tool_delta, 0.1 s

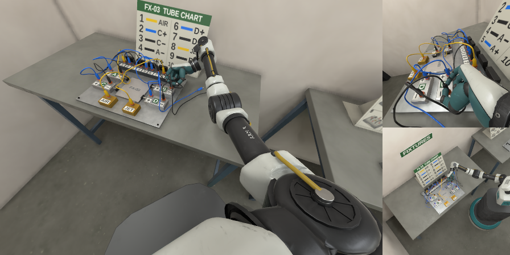R -73 426 528, -43 60 -68, -84 2 55, 2, tips 18 35 107, 18 58 108, 7 45 63, -10 43 56, -22 42 51. Base. Head -27 48. Camera 486, 6 84 55, 100 -8 0

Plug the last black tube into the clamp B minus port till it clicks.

R497500502500500500498t502520488i504481488m500500500r500500500l501500500
